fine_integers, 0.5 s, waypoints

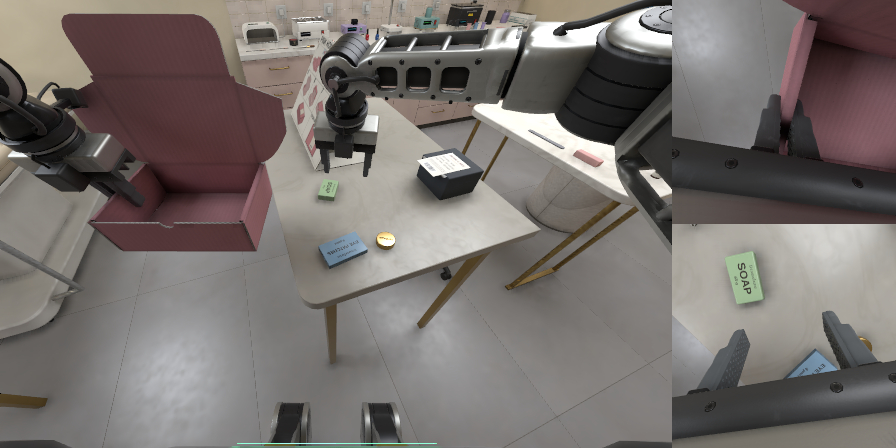R 545 -22 134, 24 -4 -97, -15 -99 0, 74. L 419 360 158, 20 0 -98, 0 -100 0, 9. Base. Head 0 49. Camera 118 0 434, 66 0 -75, 0 -100 0
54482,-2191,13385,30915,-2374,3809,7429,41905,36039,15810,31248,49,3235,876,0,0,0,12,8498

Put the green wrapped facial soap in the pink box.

59277,2214,6985,30869,-3061,3252,7429,41865,36105,15744,31273,105,3380,38,-59,2,0,10,8494
